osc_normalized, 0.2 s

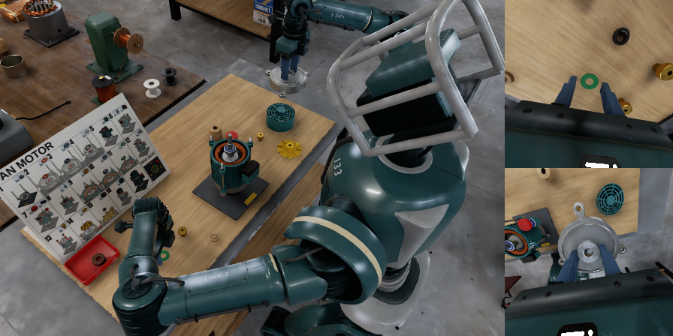R 437 -290 330, 1 0 -100, -1 -100 0, 40. L 468 277 34, 0 0 -100, 36 -93 0, 45. Base. Camera -4 547 979, 36 -54 -76, -81 -58 3

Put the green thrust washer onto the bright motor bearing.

[0.000, 0.000, 0.000, 0.000, 0.000, 0.000, 1.00, 0.000, 0.001, -0.048, 0.000, 0.000, 0.000, 0.17, 0.000, 0.000, 0.000]
